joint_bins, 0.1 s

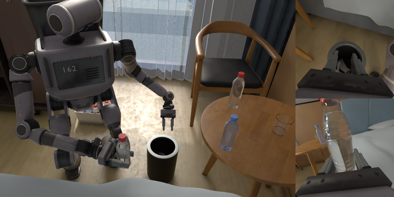R joints 36 9 -62 77 -117 0 -27, 530 115 665, 58 81 -3, 81 -58 -1, 54. L joints -39 15 41 74 -81 59 -107, 160 481 397, 70 -27 -66, -36 -93 0, 42. Torso joints 152. Camera 1227 -74 1533, -75 29 -60, 35 94 2

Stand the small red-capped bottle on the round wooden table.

128 128 128 128 128 128 128 129 128 128 128 128 128 128 128 151 128
